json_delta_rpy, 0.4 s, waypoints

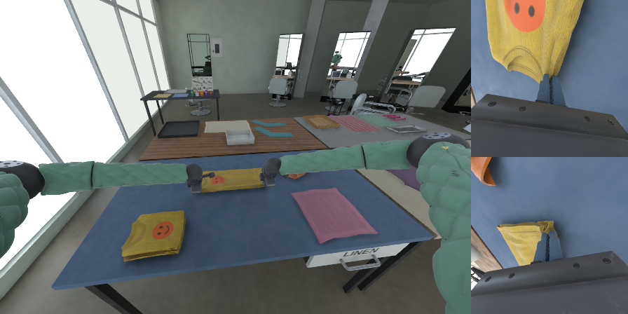R 819 -268 830, 42 0 -91, -91 0 -42, 4. L 817 114 829, 42 0 -91, -91 0 -42, 4. Base. Head -7 33. Camera 154 -12 1475, 83 -10 -55, -12 -99 0

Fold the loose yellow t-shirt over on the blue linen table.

{"right": {"position": {"x": -0.9, "y": -0.5, "z": 0.1}, "rotation": {"roll": 0.0, "pitch": -0.4, "yaw": 0.0}, "grip": 0.13}, "left": {"position": {"x": -1.0, "y": -0.5, "z": 0.6}, "rotation": {"roll": 0.0, "pitch": -0.1, "yaw": 0.0}, "grip": 0.14}, "base": {"forward": 0.1, "left": 0.0, "turn_left": 0.0}}
